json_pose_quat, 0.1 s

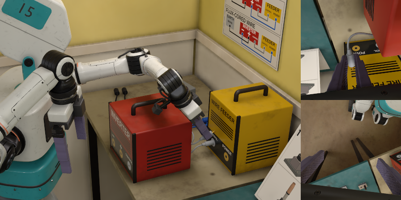R 286 -249 329, 4 10 -99, -2 100 10, 128. L 605 135 183, 44 29 -85, -54 84 1, 16. Base. Camera 678 -1289 1066, -16 87 -47, 98 18 0
{"right": {"position": [0.286, -0.249, 0.329], "rotation": [0.023, -0.008, 0.998, 0.049], "gripper": 0.128}, "left": {"position": [0.605, 0.135, 0.183], "rotation": [0.260, -0.270, 0.923, 0.081], "gripper": 0.016}, "base": [0.000, 0.000, 0.000]}

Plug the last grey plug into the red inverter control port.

{"right": {"position": [0.285, -0.249, 0.329], "rotation": [0.023, -0.007, 0.998, 0.050]}, "left": {"position": [0.573, 0.097, 0.169], "rotation": [0.210, -0.288, 0.932, 0.065], "gripper": 0.000}}
